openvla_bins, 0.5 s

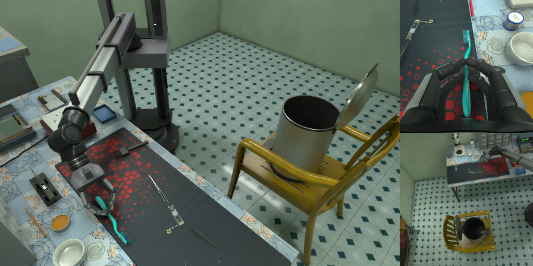R -283 233 821, 47 88 8, -75 45 -48, 0, tips 18 -7 146, 18 6 146, -18 10 147, -18 -12 147. Camera 1457, 0 -74 -68

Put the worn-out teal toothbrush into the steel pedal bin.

128 103 105 128 128 128 1 128 128 128 128 128 128 128 128 128 128 128 129
